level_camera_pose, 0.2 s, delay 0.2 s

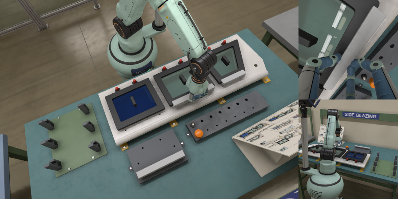R 129 778 422, -1 100 2, 41 2 -91, 18, tips 0 -25 146, 6 12 141, -6 12 141. Base. Camera 866, -10 88 47, 99 11 0
R532694356499600502541502409018t500500500i500500500m500500500 B500500500

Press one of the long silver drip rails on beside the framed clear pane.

R532694356499600502542502409025t500495500i504502500m496502500
